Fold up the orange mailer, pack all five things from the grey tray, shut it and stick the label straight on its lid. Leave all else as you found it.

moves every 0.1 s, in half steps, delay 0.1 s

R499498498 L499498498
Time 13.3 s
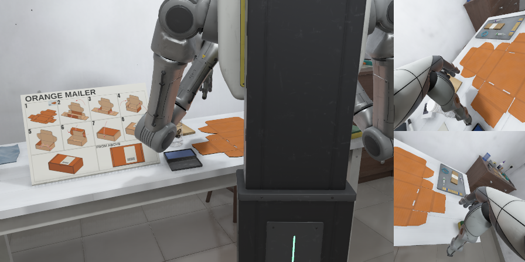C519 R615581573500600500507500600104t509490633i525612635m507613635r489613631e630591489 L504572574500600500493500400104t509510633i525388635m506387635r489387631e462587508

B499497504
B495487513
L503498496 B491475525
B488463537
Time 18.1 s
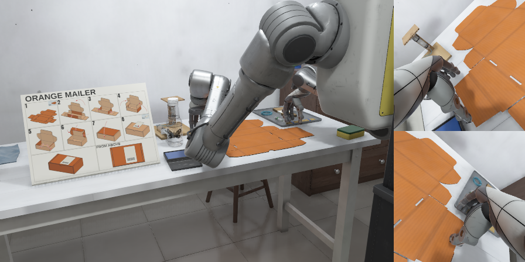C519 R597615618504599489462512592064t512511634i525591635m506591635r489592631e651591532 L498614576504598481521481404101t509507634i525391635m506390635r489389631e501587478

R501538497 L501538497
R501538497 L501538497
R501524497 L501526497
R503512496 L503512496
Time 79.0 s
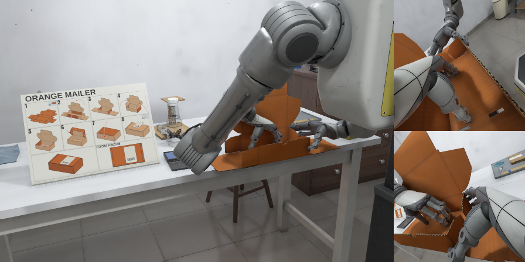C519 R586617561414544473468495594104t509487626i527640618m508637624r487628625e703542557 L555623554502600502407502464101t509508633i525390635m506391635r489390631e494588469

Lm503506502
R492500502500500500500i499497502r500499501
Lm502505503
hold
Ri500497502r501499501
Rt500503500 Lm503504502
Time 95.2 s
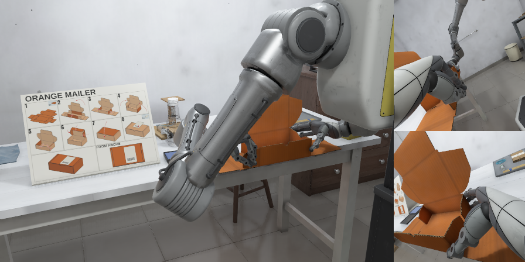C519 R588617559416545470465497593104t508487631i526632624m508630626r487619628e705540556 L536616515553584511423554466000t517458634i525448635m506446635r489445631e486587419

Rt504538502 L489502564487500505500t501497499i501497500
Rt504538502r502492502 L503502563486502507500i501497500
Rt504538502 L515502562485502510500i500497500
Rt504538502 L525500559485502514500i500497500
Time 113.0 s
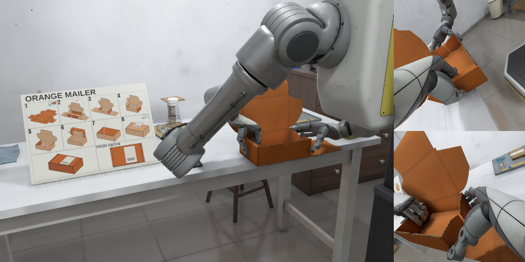C519 R588618558416544469465499594104t508485629i526632622m507631623r488625624e705541556 L539621543500600501406500465004t517458633i525439634m507437633r488435630e484584457

Rt496513503i501495503 Lt499485494
Rt495514503 L501512497t499485494
Rt495514503 Lt499485495
Rt495524504i500490505m501493503 Lt500476490i498514495m499505498r500502500
Rt496540503i500482507m501488503 Lt503463480i497522490m499509496r500504499
Rt496547502i500479508m500486504 Lt503462480
Rt496546502i500478508 Lt502463479i498523489m500509496r500504499
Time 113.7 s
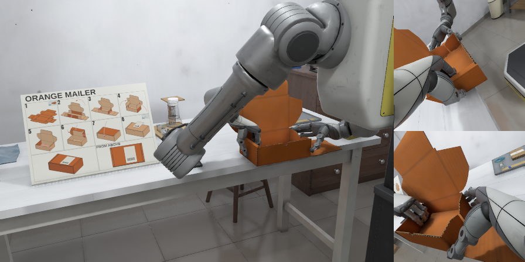C519 R588618558416544469465499594104t509487630i527632622m508630624r488625624e705541556 L539621543500600501406500465003t517458633i520439634m506438633r488437630e484584457

Rt496546501 Lt502463479
Rt495545501 Lt502463479
Rt495545501m501486504 Lt502463480i497522489r500504499
Rt495545501 Lt501463480
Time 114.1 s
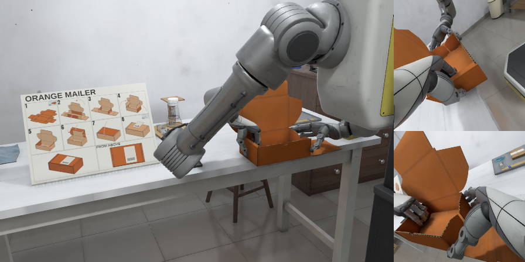C519 R589618558416544469465499594104t509488630i528632622m507630624r488625624e705540556 L539621543500600501406500465003t517457632i525439635m507438633r488437630e484584457

Rt495545501 Lt501463480i496522490
Rt495545501 Lt501463479i494521490r500505498
Rt495545501 Lt501463480
Rt494545501 Lt501463480i497522489
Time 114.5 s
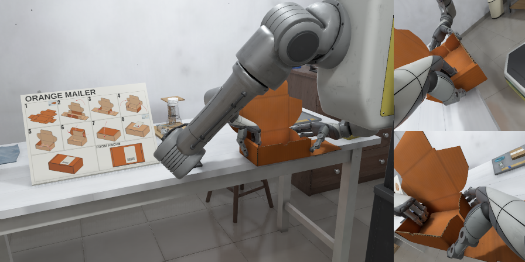C519 R589618558416544468465500594104t509488630i528632622m508630624r488625624e705540556 L539621543500600501406500465003t517458633i527439635m507438633r488437630e484584457

Rt494546500i499479508 Lt501463480i495521490
Rt494545500 Lt501463480
Rt494545500m501486504 Lt501463480i499523489
Rt494544499i498477508 Lt500478491i504513495m500505498r500502499
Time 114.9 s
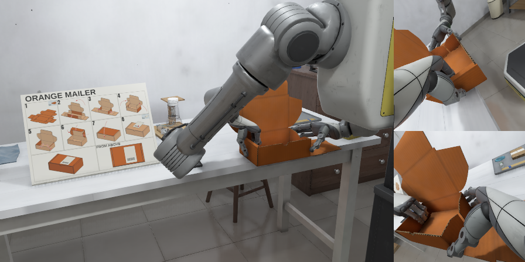C519 R589618558416544468464500593104t509489631i528633622m508630624r488625624e705540556 L539621543500600501406500465003t517458633i518439634m506438633r488438630e484584457

Rt493544499m502486504 Lt500498499i502502499m500501500r501500500
Rt493544499 Lt500501500i500499500m500499500r500499500
Rt493543499 Li499499500
Rt493543499m501485504 Lt500499499i499498500m500498500r500498500
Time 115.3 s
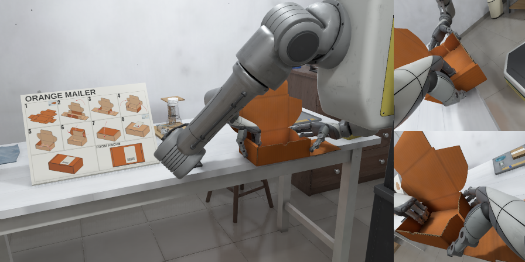C519 R589618558416544468464500593104t509490632i530633621m509630624r488625624e705540556 L539622543499600500406500465007t517461633i521438634m506437633r488437630e484584457

Rt493542499 Lt500499499r500498500
Rt493542499 Lt500501499i499495500m500495500r500495500
Rt493542499 Lt499506500i501493501m500494501r500494501
Rt493542499i496476509 Lt499507501i503495501
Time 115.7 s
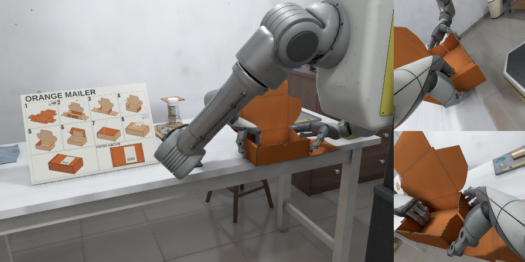C519 R588618558416544468464499593104t509490632i530633621m509630624r488625624e705540556 L539622543500600500406500465014t516464633i520434634m506433633r488433630e484584457

Rt493542499 Lt499506501m500498501
Rt493542499 L499494498t500502501i502499500m500499501r500499500
Rt493542499 L499486498499500498500i502499500
Rt493542499m500484505 L499478498i502499500
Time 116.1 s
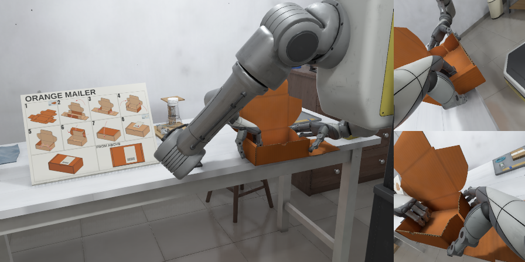C519 R588618558416544469464498593104t509490632i530633621m509630623r488625624e705541556 L539622543500600500406500465024t515470634i523430635m506429635r488429631e484584457

Rt493542499 L500474500501500497500
Rt493542499i495476509 L500478500
Rt493541499
Rt493541499
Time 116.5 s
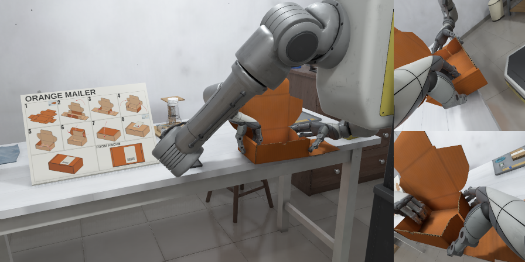C519 R588618558416544469465498594104t509490632i529633621m509630624r488625624e705541556 L539617543501600500406501465024t515469634i525429635m506429635r488429631e483583457

Rt493541499m501484504
Rt493541499 L499498498
Rt492541499i496475509 L497500499t500497500i500503500r500503500
Rt492541499 L498504501t501495500i500505500r500505500e508506503
Rt492541499 L496506502r500502500
Rt492541499 L496508502501502502500t501496500i499499500r500499500
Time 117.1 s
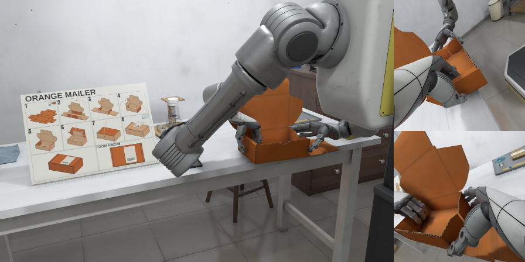C519 R588618558416544469465498594104t509490632i529633621m509630624r488625624e705541556 L539618543502600500406502465020t516466634i525432636m506429635r488432631e483583457

Rt492541499 L498510501t501496500
Rt492541499i495475509 L498508501
Rt492541499 L498508501498502501500t500495498i500506498m500502499r500502499
Rt492541499m501483505 L498508501t502478491i499516495m500507497r500504499
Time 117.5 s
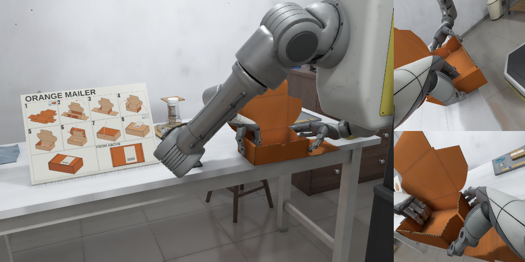C519 R588618558416544469465498594104t509490632i529633621m509630624r488625624e705541556 L538620544501600500406501466018t516463634i525430636m506429635r488430631e483583458

Rt491535499i495478508m501485504 L498508501t504464482i497524491m500511496r500505498
Rt499526500i497479508m497486507r500498502 Lt505458477i497520492m500510496r500505498
Rt495466499i500504504m496499506r500491506 L499500498501500502500t504465480i498519491r500506498
Rt494461498i501507502m497504504r500493504 Lt504465481i498520491m499508497r500505499
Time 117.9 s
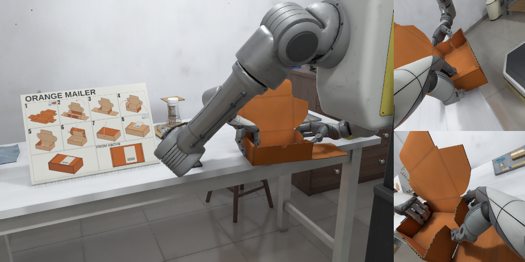C519 R588618559416544469465498594071t514524634i524609632m508612631r488624625e705541556 L538621544500600500406500467004t518456632i524438633m507434633r488431631e484583458

Ri501509498m499506500r500496502 Lt504466481m499509497
L499498498500500500500t504466481
Lt504466480r500506498
Rt500499499 Lt504466480i500521490
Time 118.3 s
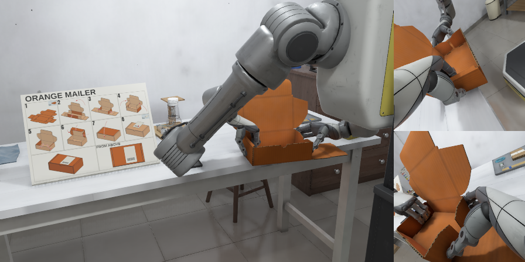C519 R588618558416544469465498594104t508486631i525619631m506617633r488618628e705541556 L537621544500600500405500468004t518456632i521438633m506435633r488432631e483583459

Lt504466480
Ri500499501 Lt504466480
Ri500498501 Lt503466480
Lt503466480
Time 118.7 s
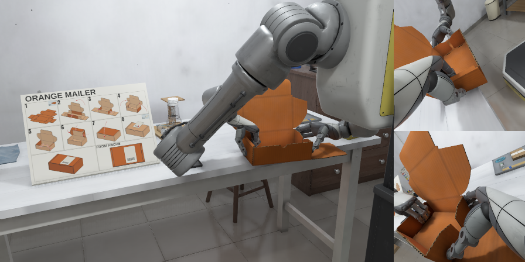C519 R588618558416544469465498594104t508485630i525620631m506618633r488618628e705541556 L537621544500600500405500468004t518456632i519438633m506435633r488432631e483583459

Ri500497501 L500500500t503466480i502522490
Ri500497501 L501502502502496499500t503466480
Lt503466481i500521491
Lt503466481i496518492
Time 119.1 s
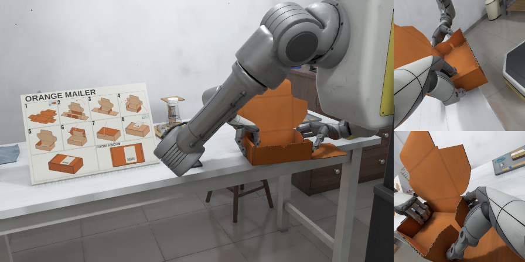C519 R588618558416544469465498594104t508485630i525618632m506618633r488618628e705541556 L537621545500600500406500467004t518457632i526439633m506435633r488432631e484583458

Ri500498501 Lt503466481
Lt503466480i497519491
Lt502466481
Rt500496498i500503498m500504498r500504498 Lt502466481
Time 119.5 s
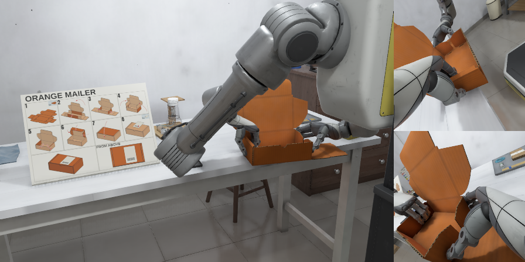C519 R588618559416544469465498594104t508485630i525617632m506618633r488618628e705541556 L537621545500600500406500467004t518457632i526439634m506435633r488432631e484583458

Rt499493496i500508494m500507495r500507495 Lt502466481i494517492
Rt499489495i500512490m500510493r500509494 Lt502466481
Rt499488495i500512491m500511492r500511492 Lt502466481i495519491
Rt499489492i500511492m500511492r500511491 Lt502466481i498521490
